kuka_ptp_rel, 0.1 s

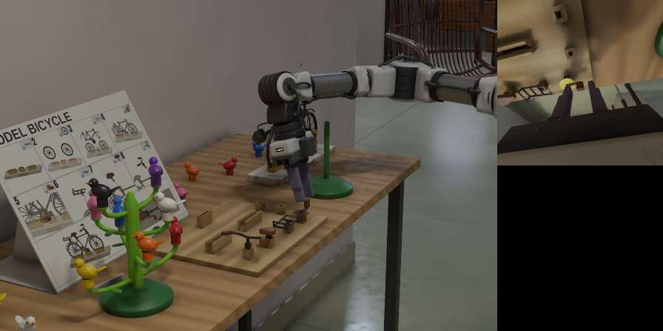R joints 27 89 -85 95 -74 98 70, 679 199 65, -28 4 -96, -1 -100 -4, 30. Torso joints 571. Camera -1 1675 637, 46 -84 -30, -88 -48 -2

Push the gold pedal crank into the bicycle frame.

PTP_REL {A1 0.11, A2 -0.29, A3 -0.37, A4 0.23, A5 -0.32, A6 -0.34, A7 0.01}
